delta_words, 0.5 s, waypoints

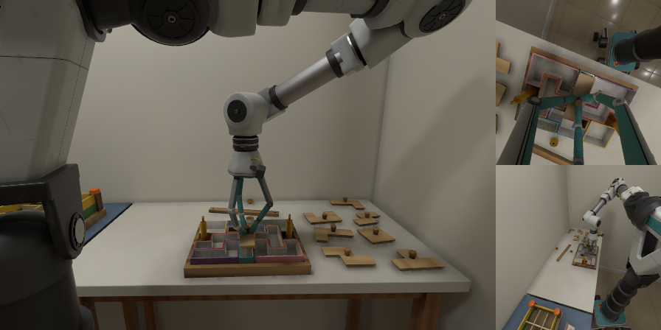R -6 301 553, 0 100 0, -99 0 14, 8, tips 0 -10 199, 9 5 199, -10 6 199. Base. Camera 382, 0 24 97, 100 1 0

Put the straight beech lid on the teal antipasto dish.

R left 2 down 8 near 3 tipaway 0 close 3t500515494i481489491m520489491 B500500500
